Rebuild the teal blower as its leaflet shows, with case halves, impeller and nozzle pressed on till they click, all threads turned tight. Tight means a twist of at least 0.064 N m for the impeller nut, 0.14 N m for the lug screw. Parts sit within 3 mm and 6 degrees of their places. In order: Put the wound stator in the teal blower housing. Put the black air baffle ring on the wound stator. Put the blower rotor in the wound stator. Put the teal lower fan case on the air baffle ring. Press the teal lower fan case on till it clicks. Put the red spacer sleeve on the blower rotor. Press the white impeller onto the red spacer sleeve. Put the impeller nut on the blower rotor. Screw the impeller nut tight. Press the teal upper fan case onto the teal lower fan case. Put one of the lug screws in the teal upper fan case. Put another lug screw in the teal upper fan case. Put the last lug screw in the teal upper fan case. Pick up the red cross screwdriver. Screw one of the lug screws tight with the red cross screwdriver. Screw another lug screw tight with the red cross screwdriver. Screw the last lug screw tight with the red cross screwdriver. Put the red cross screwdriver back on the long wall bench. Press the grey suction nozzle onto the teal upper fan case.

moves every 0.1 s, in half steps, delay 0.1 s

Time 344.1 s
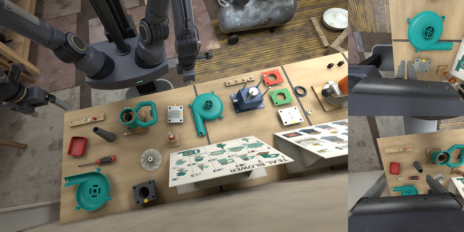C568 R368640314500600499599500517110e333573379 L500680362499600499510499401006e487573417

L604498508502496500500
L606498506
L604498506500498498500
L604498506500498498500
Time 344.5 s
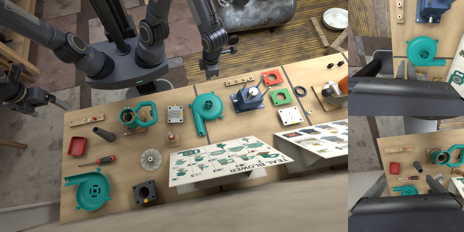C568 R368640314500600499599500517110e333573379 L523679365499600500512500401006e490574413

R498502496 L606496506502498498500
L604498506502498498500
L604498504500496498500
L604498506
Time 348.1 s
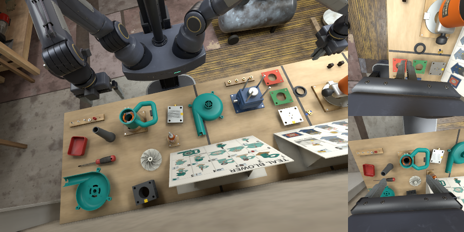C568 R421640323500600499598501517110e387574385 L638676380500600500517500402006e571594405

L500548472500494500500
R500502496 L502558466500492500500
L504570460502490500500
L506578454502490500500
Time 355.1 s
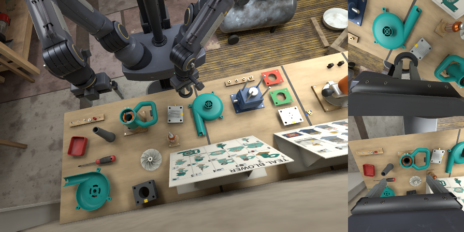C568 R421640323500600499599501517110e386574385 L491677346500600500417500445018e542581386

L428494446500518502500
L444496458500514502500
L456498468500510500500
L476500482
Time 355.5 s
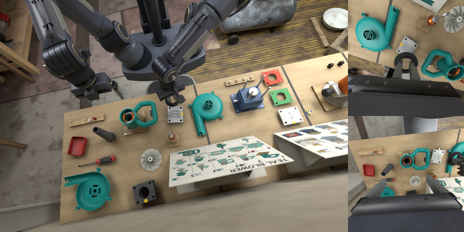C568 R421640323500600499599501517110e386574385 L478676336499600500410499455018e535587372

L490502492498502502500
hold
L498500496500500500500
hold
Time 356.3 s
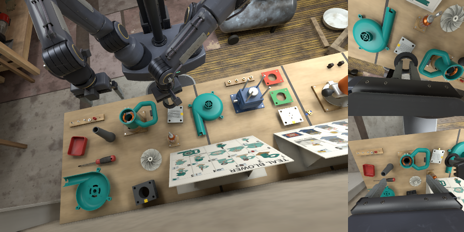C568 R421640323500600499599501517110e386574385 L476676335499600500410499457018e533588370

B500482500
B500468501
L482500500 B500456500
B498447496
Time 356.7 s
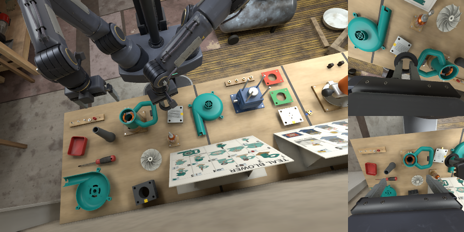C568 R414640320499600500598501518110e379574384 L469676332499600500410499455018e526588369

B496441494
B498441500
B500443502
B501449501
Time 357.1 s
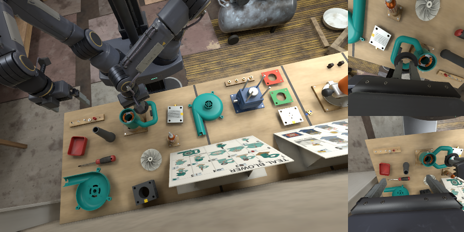C568 R386640318500600499598501517110e354573384 L441676330499600499410499457018e501587366

B502459501
B502468500
B502481499
hold
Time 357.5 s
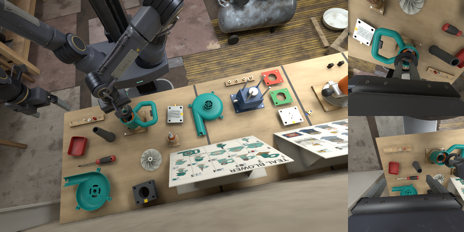C568 R369640313500600500598500518110e334573379 L423676326499600500410499456018e482587364

hold
hold
hold
hold
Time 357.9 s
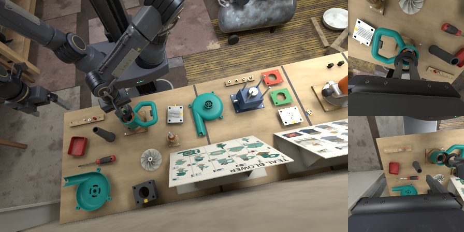C568 R370640314499600499598501517110e333573379 L425676326499600499410499457018e481587363

hold
hold
hold
hold
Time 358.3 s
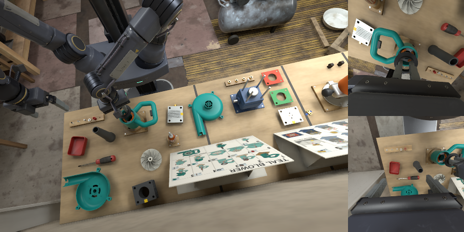C568 R369640313500600499598500517110e333573379 L423676325499600500410499457018e480587362

hold
R496504496 L498504496
L496508496
L492522498
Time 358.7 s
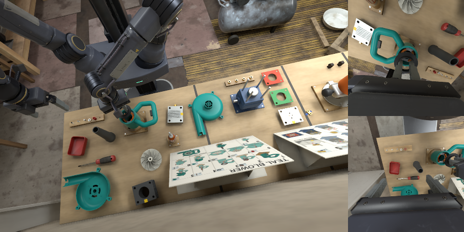C568 R368640314500600499598501518110e333573379 L423676326499600500410499456018e480587362

L488534498
L492536498
L496532496502502500500
L498520496
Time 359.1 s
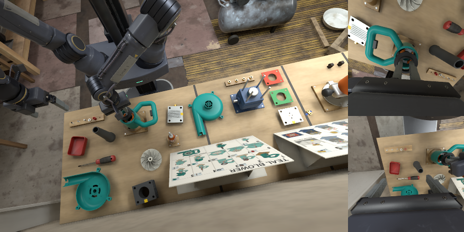C568 R368640314500600499598501518110e333573379 L422683326499600500410499457018e479589359

L496508496500500500500
hold
hold
hold
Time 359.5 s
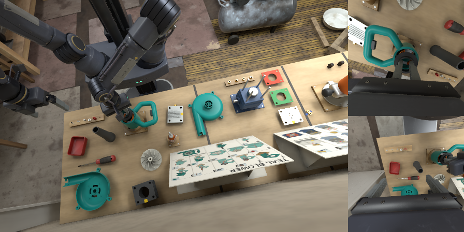C568 R368640314500600499598501518110e333573379 L422684326499600500410499457018e478590358

hold
L496500496
L494500494
hold
L498504496
hold
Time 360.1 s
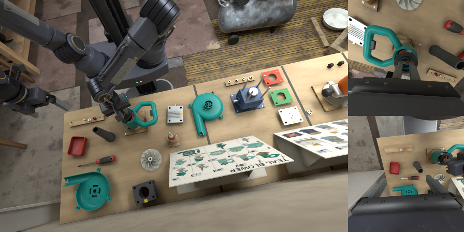C568 R368640314500600499598501518110e333573379 L422684325499600500410499457018e478590358

hold
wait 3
L498516498
L498528498
L500530496
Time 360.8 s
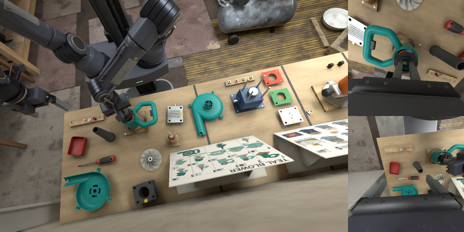C568 R368640314500600499598501518110e333573379 L422685326499600500410499457018e478590357

L500526496
L498524498
L496520498
L498520496
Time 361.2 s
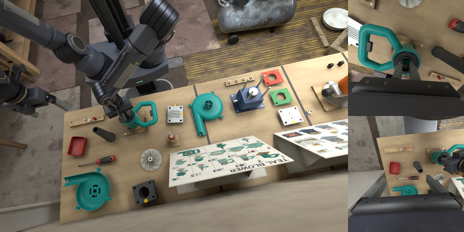C568 R368640314500600499598501518110e333573379 L422691326499600500410499457018e477592355

L498518496
hold
L498504496
hold
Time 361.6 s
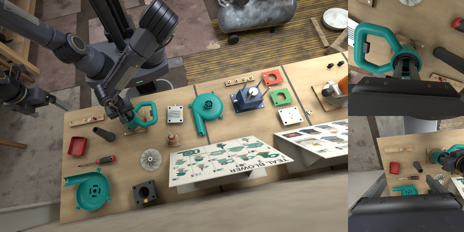C568 R368640314500600499598501518110e333573379 L422694326499600500410499457018e476593354

hold
L498502496500500500493
hold
hold
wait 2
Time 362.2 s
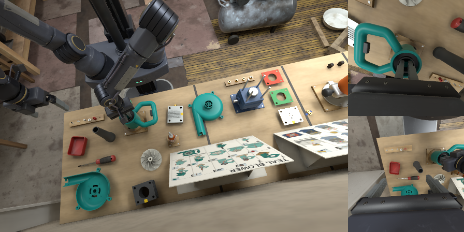C568 R368640314500600499598501518110e333573379 L422694326499600500410499457011e476593354

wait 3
L498484496500500500503
L500464496500500500514
L516452490
L534450482502498500500
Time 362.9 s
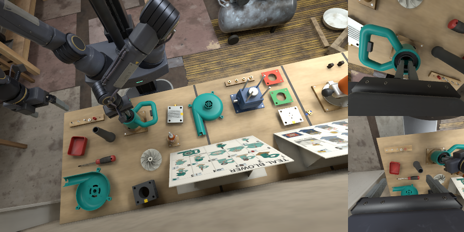C568 R368640314500600499598500518110e333573379 L423688326499600500410499457011e477592356

L558456472502496500500
L578464464
L586466460500496498500
L584468460
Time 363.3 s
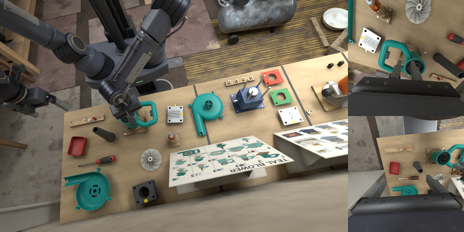C568 R368640314500600499598500518110e333573379 L437679320499600500411499455025e486588363

L586468460500496500500
L586468460500496500500
L588468458500496498500
L584472460
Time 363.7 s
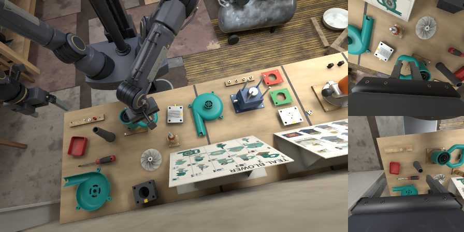C568 R368640314500600499598500518110e333573379 L457671312499600500412499452025e493588369

L578484458500496500500
L566496458
L544512462
L524520470500498498500
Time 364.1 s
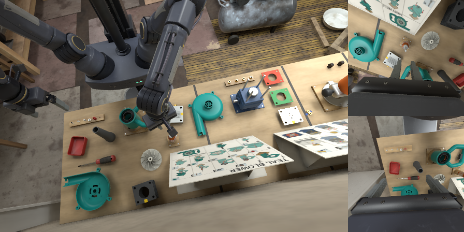C568 R368640314500600499598501518110e333573379 L473668304499600500413499450025e497590370

L508516482
hold
L498504496
hold
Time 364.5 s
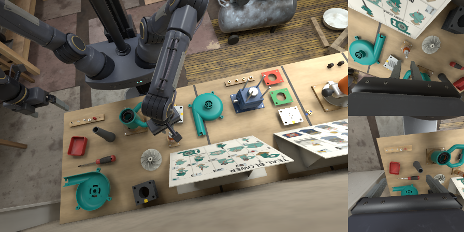C568 R368640314500600499598501518110e333573379 L475670301500600500414500450025e498592367

hold
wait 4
L500516492
L500530488
L502540488
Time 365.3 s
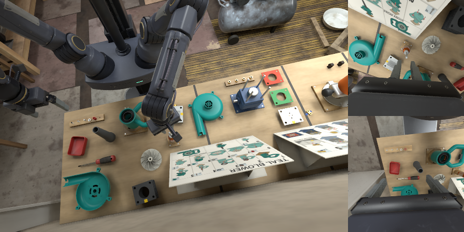C568 R368640314500600499598501518110e333573379 L475671301500600500414500450025e498592367

L502544490
L500544494
L498544494
L498542496
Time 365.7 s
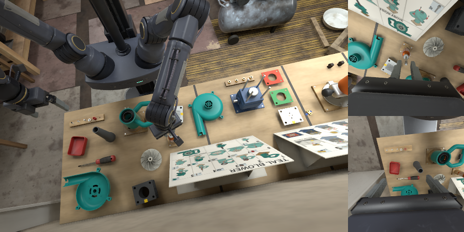C568 R368640314500600499598501518110e333573379 L475680300500600500414500450025e499595363

L498540496
L498534496
L500526496
L500514496
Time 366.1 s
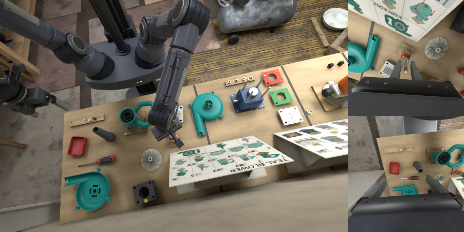C568 R368640314500600499598501518110e333573379 L475688300500600500414500450025e499598361

hold
hold
L498502496500500502476
hold
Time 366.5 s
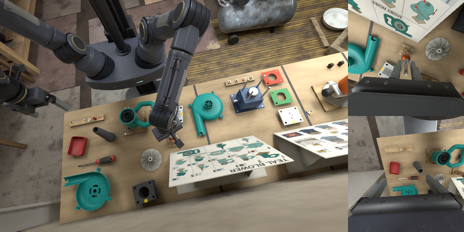C568 R368640314500600499598501518110e333573379 L475690300500600500414500450025e499599360

L498502496500500500500
hold
hold
hold
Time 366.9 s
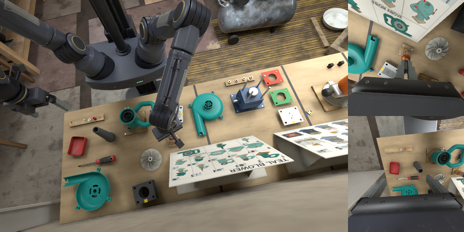C568 R368640314500600499598501518110e333573379 L475690300500600500414500450008e500599360

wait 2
L500482494
L500460494
L498442496
L494434498
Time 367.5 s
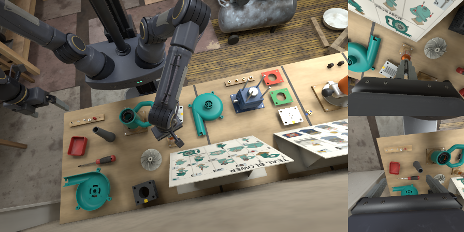C568 R368640313500600499598501518110e333573379 L475684300499600500414500450008e499597362

L478430506
L458432516
L438434524
L426438530
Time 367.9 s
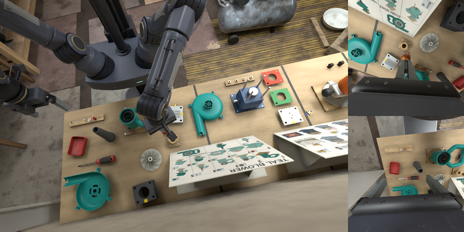C568 R368640314500600499598501518110e333573379 L469669303500600500414500450008e497591367

L420442534
L418446536
L412456538
L410466538
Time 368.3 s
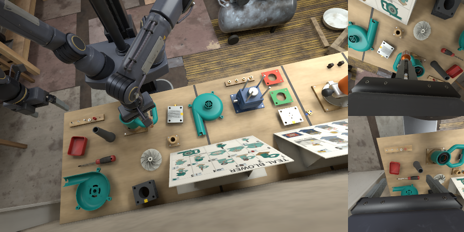C568 R368640314500600499598501518110e333573379 L451656311500600500414500450008e491585371

L406476542
L406488542
L412502538
L426514530
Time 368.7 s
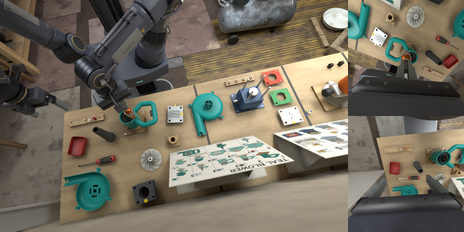C568 R368640314500600499598501518110e333573379 L431652321500600500414500450008e484582372

L452524518
L470530510
L486520502
hold
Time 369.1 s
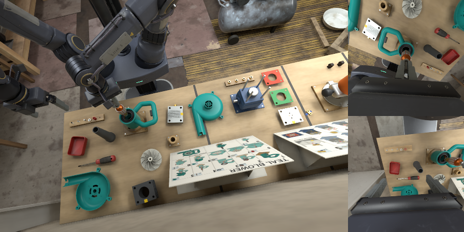C568 R368640314500600499598501518110e333573379 L422657326500600500414500450008e479582369

hold
hold
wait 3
L498512496
L496524496
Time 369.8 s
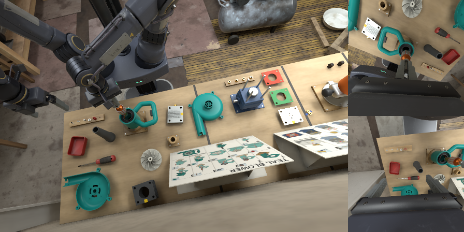C568 R368640314500600499598501518110e333573379 L422658326499600500414499450008e479582369

L498528496
L498522496
L498524496
L496528496
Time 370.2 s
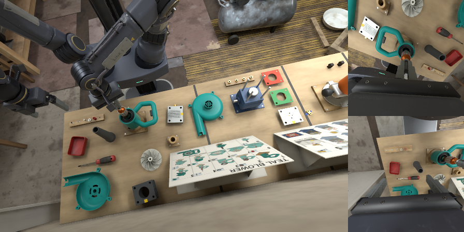C568 R368640314500600499598501518110e333573379 L422663326500600500414500450008e479583367

L498538496
L498544496
L498548496
L498550498e514500504
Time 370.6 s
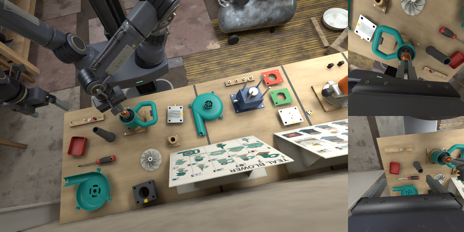C568 R368640314500600499598501518110e333573379 L422672326500600500414499450008e478585364

L498550496e514502504
L496548496
L496542496
L498534498
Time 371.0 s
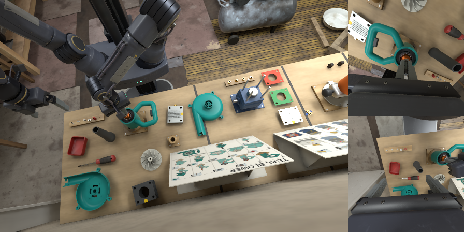C568 R368640313500600499598501518110e333573379 L422683325500600500414500450008e478589359

L498526498
L498518496
L498510496
hold
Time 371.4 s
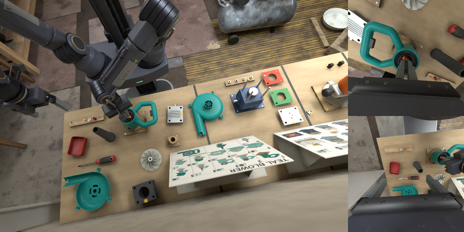C568 R368640314500600499598501518110e333573379 L422688326500600500414500450008e477591357

hold
L496504496500500500511
hold
hold
hold
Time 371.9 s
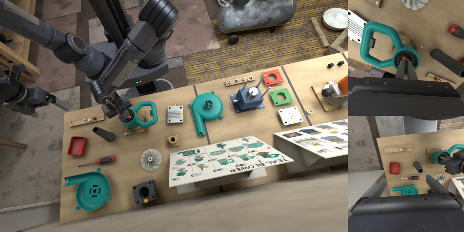C568 R368640314500600499598501518110e333573379 L422688326500600500414500450012e477591356

hold
hold
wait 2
R500518486500490502460 L498482496
R500534472498478506460 L498462496
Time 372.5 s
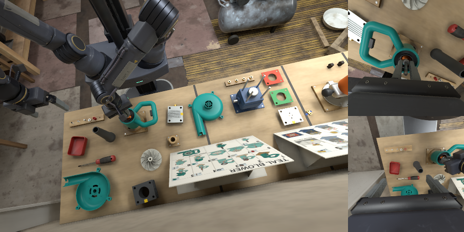C568 R368640314500600499598501518110e333573379 L422688326500600500414500450019e477591356

R502546460498466508460 L498448496
R502556454498460510500 L502444498500498500500
R502562448496456510460 L516446504500488500500
R502564446494454510460 L534450512502474500500
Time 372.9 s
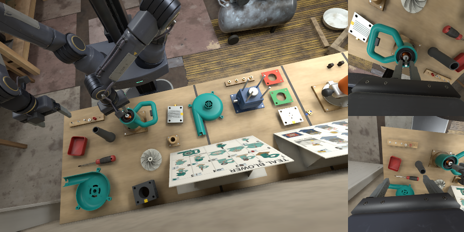C568 R369649306494600497592506539086e335575370 L422677326500600499414499449019e479587361

R502564446492452508460 L558466524502462500500
R504564444492452508460 L576482532500454500500
R504564444492454508473 L584492534500452500500
R504564442490454508500 L588494534502450500500
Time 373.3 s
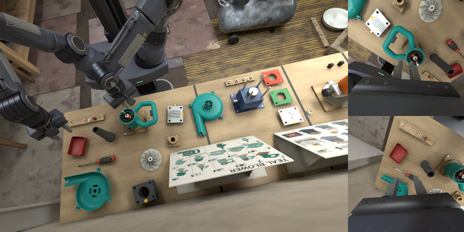C568 R370663295490599490572515568034e337578359 L434669331499600499430499429019e485581375

R504564444490452506500 L586494534502450500500
R506564444490452506500 L586494534502452500500
R506564444488454504500 L584494534502452498500
R506564444488454504500 L586492534502452498500
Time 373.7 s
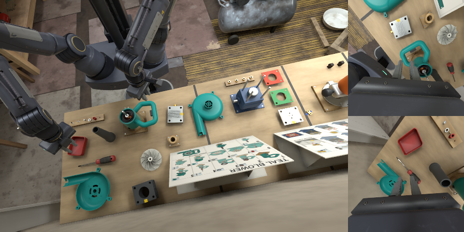C568 R371676284490597479542523588022e338584349 L454667339499600500461499408019e490576394

R506564446488454504500 L586492534500452500500
R508564444488454502500 L586494534500452500500
R508560448488456500500 L576494530502456498500
R506558452490458500500 L568496526502462498500
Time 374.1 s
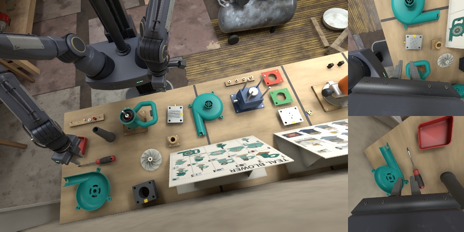C568 R373690273496595469509532594022e338591339 L473665348499600499497499400019e489573411

R504548462492466498500 L556496520502470498500
R504534472494476498500 L538498512500478498500
R502520484496488500500 L522500504500488498500
R500508492498496500500
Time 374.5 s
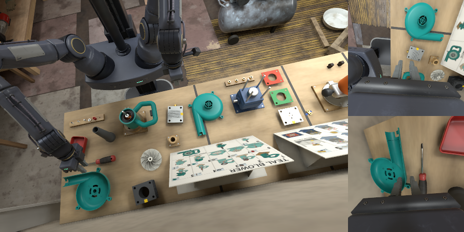C568 R374700265506593463485537592022e335599333 L485664353499600499520499402019e486573419

L500502496502500500500
hold
hold
hold
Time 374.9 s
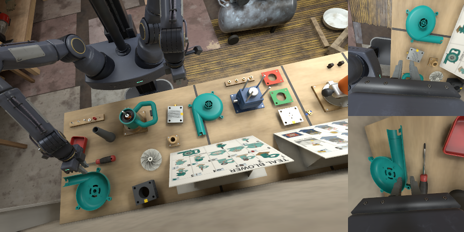C568 R374700264507592462484538591022e335600332 L486664353499600500522500402019e486573419

R498504496
R498506492
hold
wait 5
R498518490
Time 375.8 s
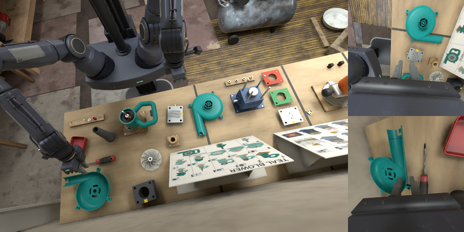C568 R374701264507592462484538591022e335600332 L486664353499600500522500402019e486573419

R500532486
R500540482
R500538480
R500532484
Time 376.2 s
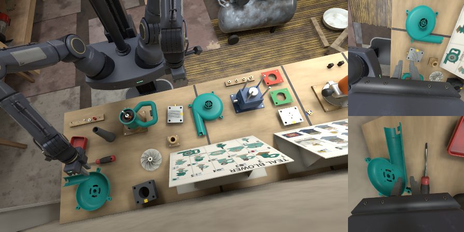C568 R375706262507592462484538591022e336603329 L486664353499600500522500402019e486573419

R500524486
R500514490
hold
hold
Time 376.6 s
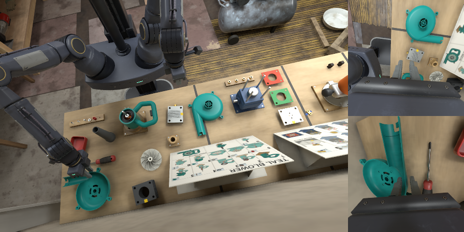C568 R375711260507592462484538591022e337607326 L486664353499600500522500402019e486573419

R498504496500500500478
hold
hold
hold
hold
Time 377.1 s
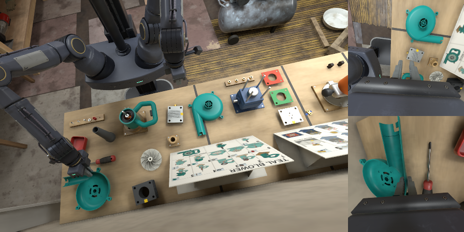C568 R375711260507592462484539591002e337607326 L486664353499600500522500402019e486573419

hold
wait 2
R500482496
R500460496
R500436500
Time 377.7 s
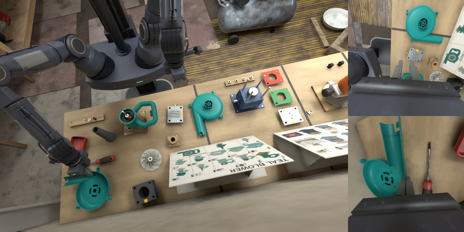C568 R375709260506592462484538591001e337606326 L486664353499600500522500402019e486573419

R504422508
R512414524e492430568
R522414540
R528424558
